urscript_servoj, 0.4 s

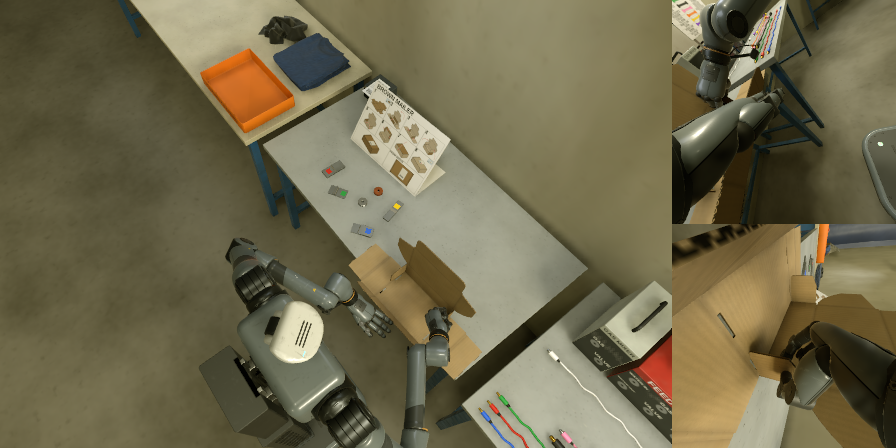R joints 9 43 -41 110 24 -27 -47, 573 -125 851, 76 -8 -64, 10 99 1, 0, tips 15 35 107, 24 49 109, 6 45 63, -14 43 56. L joints 3 53 -55 136 29 -52 2, 328 48 831, 0 -2 -100, -40 92 -2, 27, tips 57 -103 74, 33 -142 96, 6 -150 105, -22 -144 97. Torso joints 698. Base. Camera 25 -288 2438, 26 39 -88, 80 -59 -3
servoj([0.1484, 0.7549, -0.7211, 1.9182, 0.4109, -0.4728, -0.8177]) # right
rq_move(255) # right
set_thumb([0.015, 0.035, 0.107]) # right
set_index([0.024, 0.049, 0.109]) # right
set_middle([0.006, 0.045, 0.063]) # right
set_ring([-0.014, 0.043, 0.056]) # right
servoj([0.0560, 0.9311, -0.9679, 2.3767, 0.5075, -0.9019, 0.0319]) # left
rq_move(184) # left
set_thumb([0.057, -0.103, 0.074]) # left
set_index([0.033, -0.142, 0.096]) # left
set_middle([0.006, -0.150, 0.105]) # left
set_ring([-0.022, -0.144, 0.097]) # left
set_torso([0.698])
set_base([0.000, 0.000, 0.0000])

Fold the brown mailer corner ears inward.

servoj([0.1264, 0.7222, -0.7157, 1.9023, 0.3524, -0.4716, -0.8217]) # right
rq_move(254) # right
set_thumb([0.020, 0.054, 0.097]) # right
set_index([0.023, 0.033, 0.095]) # right
set_middle([0.006, 0.045, 0.064]) # right
set_ring([-0.013, 0.043, 0.056]) # right
servoj([0.1783, 0.8753, -0.9501, 2.3224, 0.5982, -0.9744, 0.0423]) # left
set_thumb([0.058, -0.103, 0.074]) # left
set_index([0.034, -0.142, 0.096]) # left
set_middle([0.006, -0.153, 0.101]) # left
set_ring([-0.022, -0.145, 0.096]) # left
set_base([0.000, 0.000, 0.0001])
